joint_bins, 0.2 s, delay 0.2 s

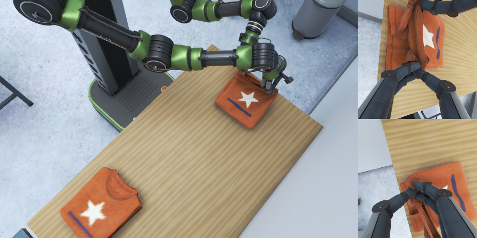R joints -35 48 58 20 -68 126, 686 204 107, 27 -5 -96, -15 -99 1, 0, tips 0 -10 144, 12 1 147, -12 2 145. L joints 19 11 109 72 -105 103, 548 205 107, 27 -41 -87, 3 -90 44, 0, tips 0 3 145, 12 -3 147, -12 -8 146. Torso joints 529. Base. Camera 748 -410 1102, -23 26 -94, 74 67 1

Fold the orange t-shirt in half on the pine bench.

124 129 115 122 142 132 0 128 128 128 128 128 128 128 128 128 132 128 117 130 128 121 0 128 128 128 128 128 128 128 128 128 128 128 128 128
